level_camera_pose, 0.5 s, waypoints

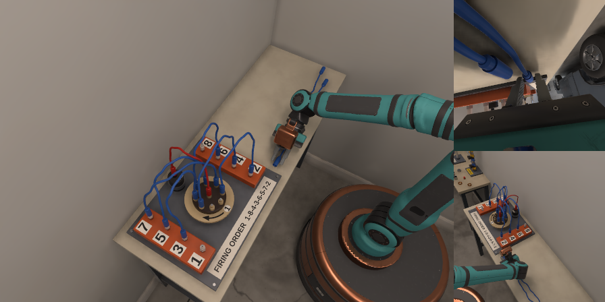R 207 994 599, -39 64 -66, 86 0 -52, 24. Camera 1014, 2 84 54, 100 -2 0
R552749400461564434586500448024

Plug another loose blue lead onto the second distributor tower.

R552749400461565434586500448000
